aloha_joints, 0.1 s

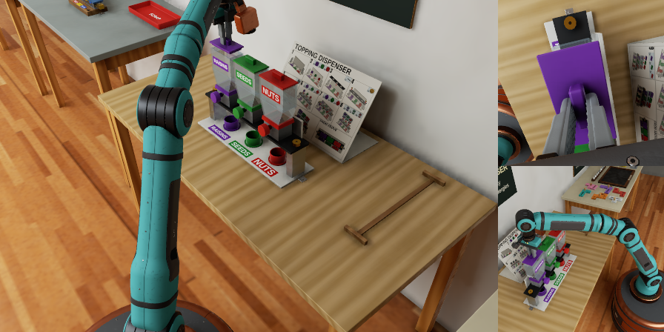R joints -42 26 51 0 102 128, 674 556 362, 2 1 -100, 100 7 2, 13. Base. Camera -52 -683 1000, 41 65 -64, 82 -56 -4
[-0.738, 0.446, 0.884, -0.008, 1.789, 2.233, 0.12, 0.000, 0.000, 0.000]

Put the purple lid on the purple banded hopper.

[-0.737, 0.438, 0.908, -0.002, 1.764, 2.233, 0.00, 0.000, 0.000, 0.000]
